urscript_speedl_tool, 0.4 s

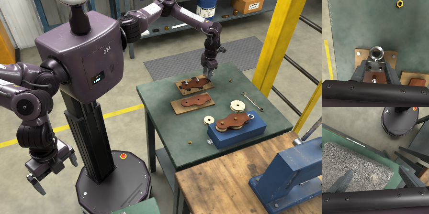R -316 735 412, 0 100 0, 61 0 79, 110. L 267 997 1221, -1 100 0, 36 0 -93, 42. Base. Camera 1058, 0 72 69, 100 0 0

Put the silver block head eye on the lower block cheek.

speedl(in_tool([0.000, 0.000, 0.000, 0.00, 0.00, 0.00]), a=5) # right
rq_move(0) # right
speedl(in_tool([0.000, 0.000, 0.005, 0.00, 0.01, 0.00]), a=5) # left
rq_move(181) # left
set_base([0.000, 0.000, 0.000])
